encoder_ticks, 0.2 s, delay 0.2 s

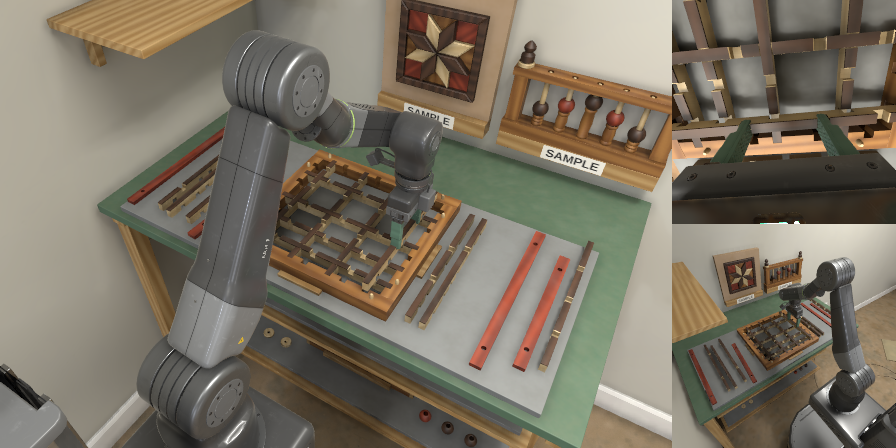R joints 2 40 80 0 61 -92, 575 -86 890, -3 0 -100, 100 0 -3, 78. Torso joints 395. Base. Camera -165 -384 1661, 61 39 -69, 53 -85 -1
2075,2500,2962,2049,2748,997,78,395,0,0,2048

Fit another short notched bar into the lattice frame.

2074,2502,2975,2045,2718,1001,68,395,0,0,2048
